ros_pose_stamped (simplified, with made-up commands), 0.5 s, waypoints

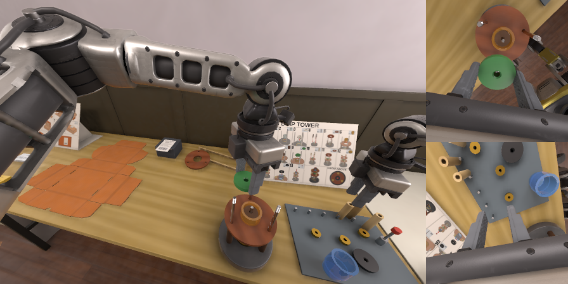R 460 -320 202, 0 -1 -100, -98 18 0, 33. L 368 -8 302, 0 0 -100, -87 -49 0, 54. Base. Camera 127 19 550, 82 18 -54, 21 -98 0
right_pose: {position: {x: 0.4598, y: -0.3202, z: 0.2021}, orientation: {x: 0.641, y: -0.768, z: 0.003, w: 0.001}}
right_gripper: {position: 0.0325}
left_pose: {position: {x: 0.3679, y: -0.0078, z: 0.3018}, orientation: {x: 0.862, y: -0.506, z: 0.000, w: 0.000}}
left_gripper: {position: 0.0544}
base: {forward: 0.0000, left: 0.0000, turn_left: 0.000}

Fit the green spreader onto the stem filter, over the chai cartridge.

right_pose: {position: {x: 0.4598, y: -0.3200, z: 0.2023}, orientation: {x: 0.641, y: -0.768, z: 0.002, w: 0.001}}
left_pose: {position: {x: 0.3729, y: -0.0382, z: 0.2893}, orientation: {x: 0.862, y: -0.506, z: 0.003, w: 0.002}}
left_gripper: {position: 0.0485}
base: {forward: 0.0003, left: -0.0001, turn_left: 0.000}
